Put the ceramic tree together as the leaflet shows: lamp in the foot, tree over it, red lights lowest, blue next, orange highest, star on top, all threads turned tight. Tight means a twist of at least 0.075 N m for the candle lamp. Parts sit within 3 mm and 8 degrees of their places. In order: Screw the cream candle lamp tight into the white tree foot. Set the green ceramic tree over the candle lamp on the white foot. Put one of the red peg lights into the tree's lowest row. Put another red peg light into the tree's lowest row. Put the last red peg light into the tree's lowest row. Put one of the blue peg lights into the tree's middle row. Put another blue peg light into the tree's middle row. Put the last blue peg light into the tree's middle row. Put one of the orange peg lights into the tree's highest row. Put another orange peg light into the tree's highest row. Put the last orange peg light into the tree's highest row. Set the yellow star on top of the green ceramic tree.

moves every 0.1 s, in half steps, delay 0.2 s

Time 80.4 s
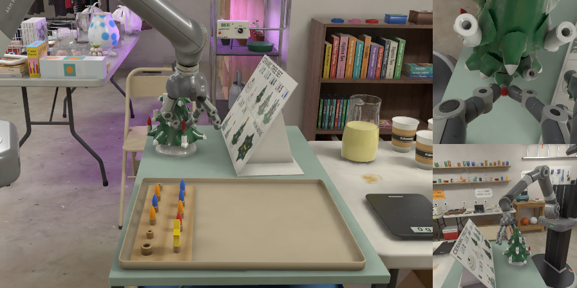C521 R479611581492594533593495536008t500483676i530596676m500514678r470594676e405493532

R500512500
R500510500
R500512500
R498514499
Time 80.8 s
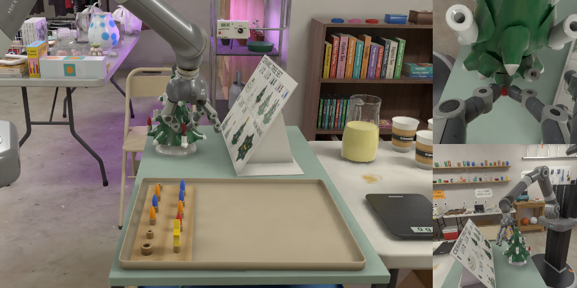C521 R479614581492594533593495536008t500483676i530596676m500514678r470594676e406494532

R498512499
R500506500
R500502500
hold
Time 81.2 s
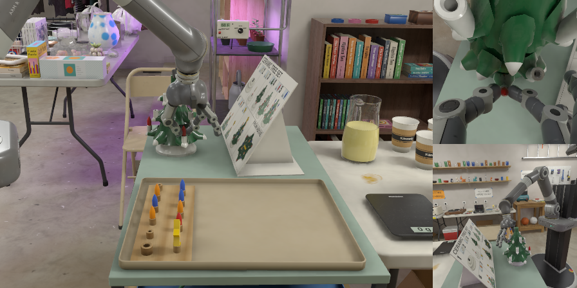C521 R479617581492594533593495536008t500483676i530596676m500514678r470594676e407495533

hold
Rt500504499m500494498
R500498500t500499500m500499500
Rt500498500m500501500
Rt500497500m500503500
Rt500496500m500504500
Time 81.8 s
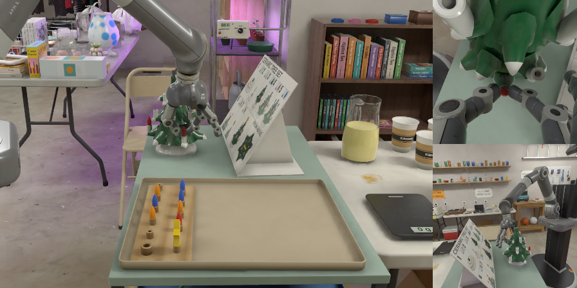C521 R479617581492594533593495536009t500482676i530596676m500515679r470594676e407495533

R500496500t500493500i500508496m500509500r500509496
R503484492i500517491m500507500r500517491
R505470482t500496500i500520488r500520488
R509458467498500499500i500516489r500519487
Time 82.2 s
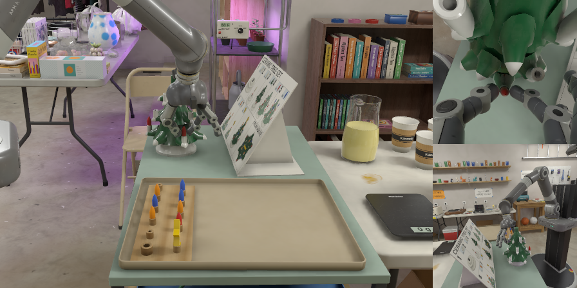C521 R479616581492594533593495536017t500478676i530597675m500519679r470596676e407495533

R512456452496498499500i500512491r500515489
R509468431494496498500i500509492r500510492
R505488413491494499500i500506495
R502500403488494496500i500502498r500502498
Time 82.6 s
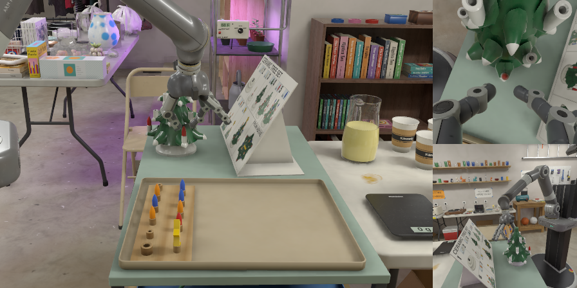C521 R481608574493595532593494537026t500474676i530618663m500524679r470619662e404492529

R500508402488494496500
R500510402489492495500i500505496
R501512401487492494500
R500512402486494495500
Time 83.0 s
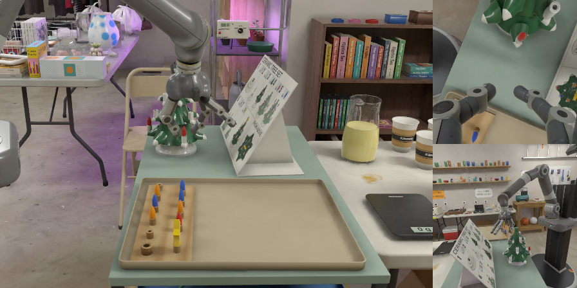C521 R482607553495597525591495541026t500474676i530621660m500524679r470624657e401490523

R498512401488494496500i500501499
R500512402489492495500
R498510401487492494500
R500510402487494494500
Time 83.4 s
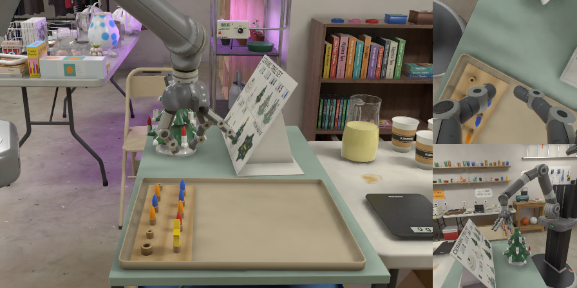C521 R482610531498599516588494546026t500474676i530625657m500524679r470624657e400488519

R500512402487494494500
R501512401487494494500
R498510401487494494500
R498510406489492492500e504502488
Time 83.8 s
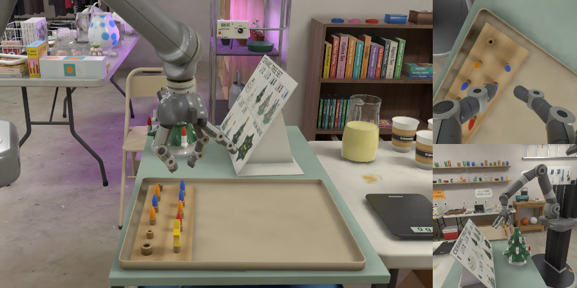C521 R482613509502600508585494552026t500474676i530625657m500524679r470624657e400488514

R500512410490494493500
R501512422491496496500
R500514434491496496500
R499516453493496495500
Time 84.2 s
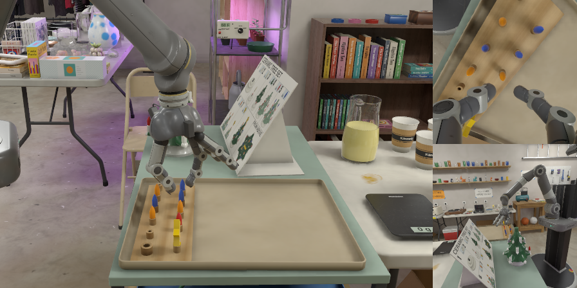C521 R482615487507600500582494556026t500474676i530625657m500524679r470624657e401488510

R499516470
R500510486497498498500
R501502496498500499500
hold
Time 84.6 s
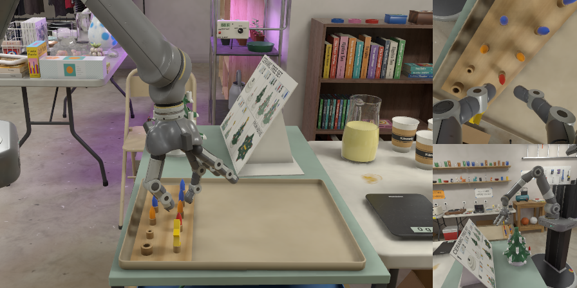C521 R483618476509599496581494559026t500474676i530625657m500524679r470624657e404489508

hold
R499514502
R497526500
R499534502
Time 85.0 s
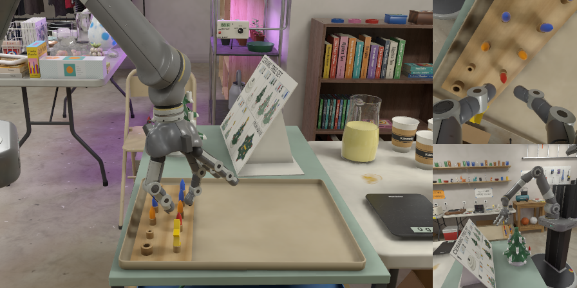C521 R483619475510599496581494559026t500474676i530625657m500524679r470624657e404489508

R500536500
R499532502
R499526502
R500512500
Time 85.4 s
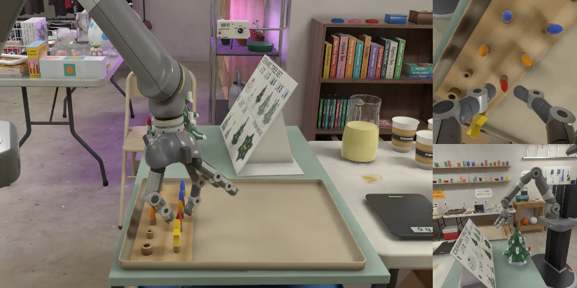C521 R482626475510599496581495559026t500474676i530625657m500524679r470624657e408491507

R498504499
hold
R500500500
hold
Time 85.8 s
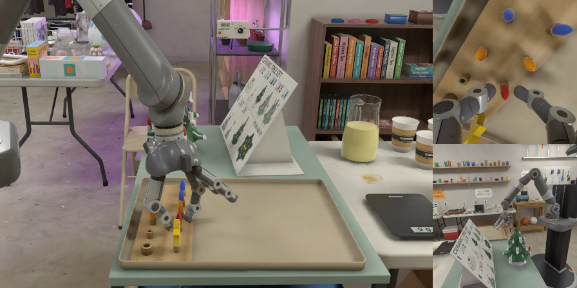C521 R482629475510599496581495559026t500474676i530625657m500524679r470624657e410493507

hold
Rt500506500m500494500
hold
Rm500494500
Rt500506500m500494500
Rt500506500m500494500
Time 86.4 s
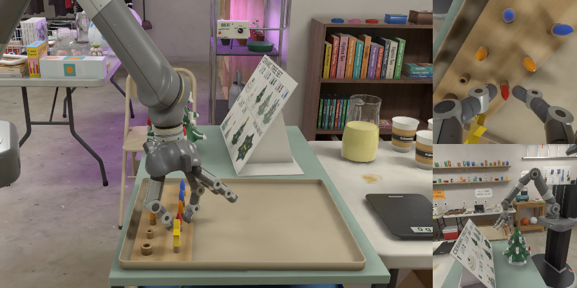C521 R482629475510599496581494559019t500477676i530625657m500520679r470624657e410493507

Rt500506500m500494500
Rt500501500m500497499
Rt500503498i500497502m500493496r500498502
Rt500506497i500494505m500488495r500493506
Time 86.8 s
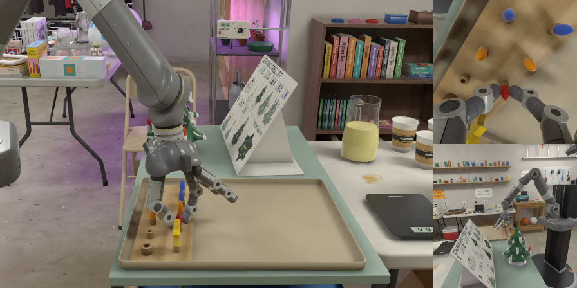C521 R482629475510599496581494559010t500482676i530625657m500516679r470624657e410493507

Rt500508496i500493506m500487494
R500490500i500492506m500488495r500492506
R500472500t500508497i500492506m500488495r500492506
R504458512500502500500i500492506r500492506
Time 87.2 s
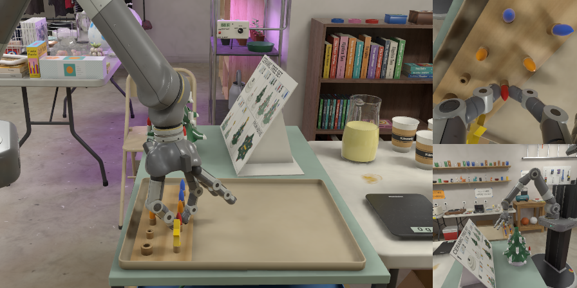C521 R482629475510599496581494559008t500483676i530621660m500514678r470621660e410493507

R507450532500508500500i500492505r500492505
R513454558500516500500i500492505r500492505
R517462583499522502500i500492505r500492505
R520470597499526502500i500492505r500492505
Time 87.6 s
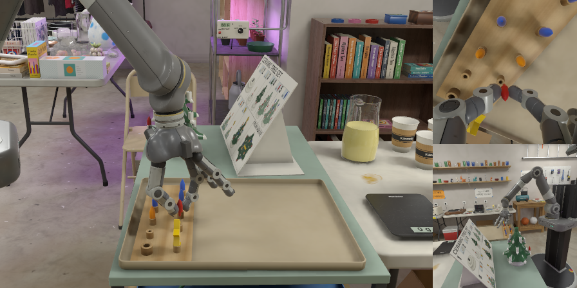C521 R483621479510599496582494557008t500483676i530611668m500514678r470610668e404490509

R521474603500528500500i500492505r500492504
R521476603500528500500
R523478604500530500500
R524478605500532500500r500496501
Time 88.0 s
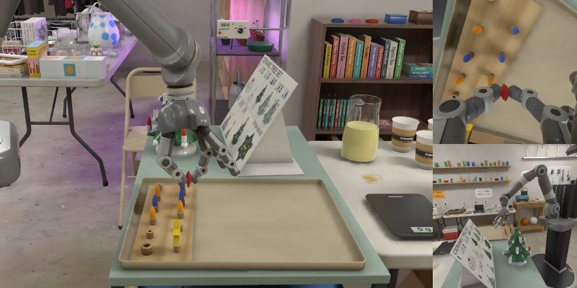C521 R487614499509599493592494540008t500483676i530601674m500514678r470601674e401489518

R523476604500532500500
R524476602500530500500e508518555
R524476605502532501500
R524478605502532501500
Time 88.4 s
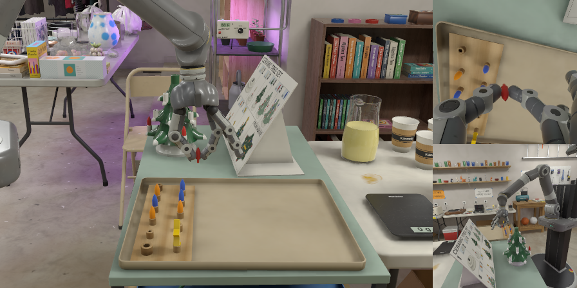C521 R492608522507599491599494516008t500483676i530598675m500514678r470595676e401491528

R524476602500532500500
R521476603500532500500
R519478606500532500500
R516480606500530500500
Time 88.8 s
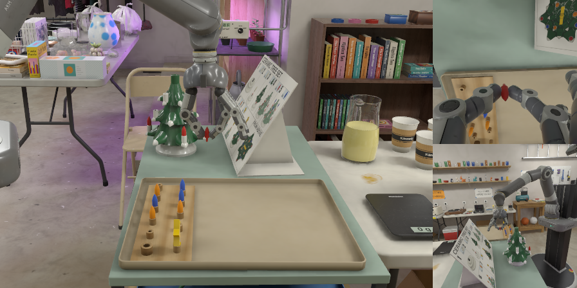C521 R497603545504599489599495491008t500483676i530598675m500514678r470594676e404496540

R511482606500528500500
R507482605500528500500
R501486606502528501500
R494488606503526500500
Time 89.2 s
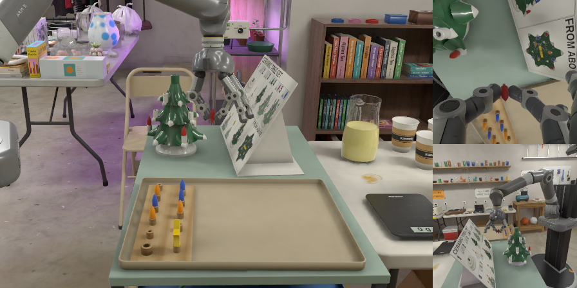C521 R500598569501599488594495467008t500483676i530598675m500514678r470594676e407504552

R489490607501524498500
R481494604500522500500
R475500605500520500500
R468512597502518501500
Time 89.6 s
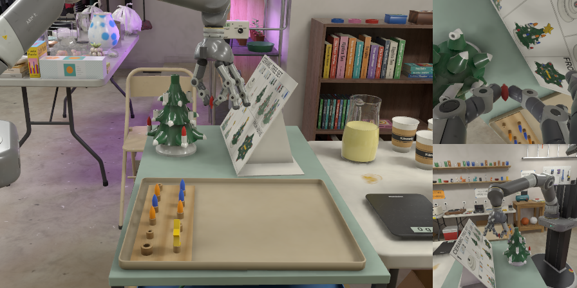C521 R498595593499599488586495449008t500483676i530598675m500514678r470594676e410513562

R461530587502518501500
R458548563503516500500
R463558532501510498500
R469554505
